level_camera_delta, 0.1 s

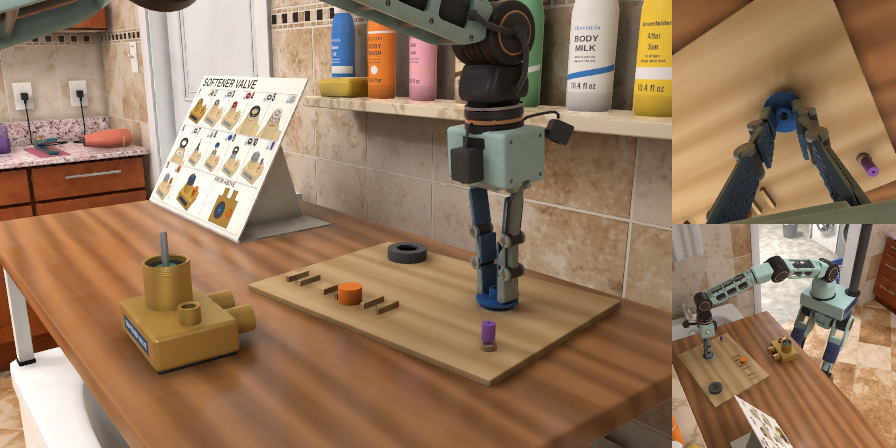R 186 260 729, 7 100 4, 49 0 -87, 22. Base. Camera 302, 0 25 97, 100 2 0

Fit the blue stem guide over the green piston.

R500500500500500500490 B500500500
